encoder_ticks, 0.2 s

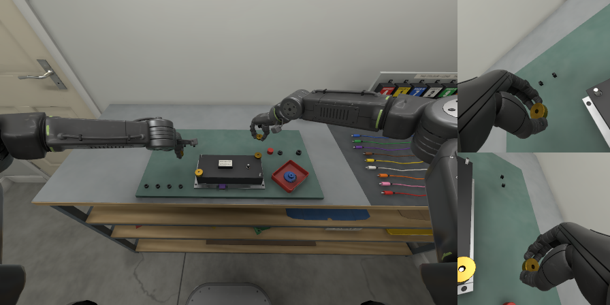R joints 97 35 -114 83 100 -34 -4, 612 -111 100, 0 -1 -100, 68 74 -1, 17, tips 12 22 104, 20 49 105, 5 54 105, -8 36 47, -18 35 43. L joints 98 44 -117 111 48 -65 94, 544 177 83, -1 0 -100, -98 -20 1, 19, tips 13 -23 104, 20 -54 105, 5 -54 105, -9 -36 47, -18 -35 43. Torso joints 739. Base. Head 0 49. Camera 133 1 556, 66 0 -75, 0 -100 0
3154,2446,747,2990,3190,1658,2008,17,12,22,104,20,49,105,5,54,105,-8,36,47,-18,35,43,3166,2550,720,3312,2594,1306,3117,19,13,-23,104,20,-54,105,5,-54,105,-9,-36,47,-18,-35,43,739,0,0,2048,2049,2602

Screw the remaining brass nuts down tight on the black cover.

3097,2488,868,2990,3356,1523,1620,2,13,36,100,18,43,103,5,47,102,-8,36,47,-18,34,43,3217,2460,702,3288,2687,1165,3313,4,14,-36,100,19,-49,103,5,-47,102,-9,-36,47,-18,-34,44,741,0,0,2048,2048,2602
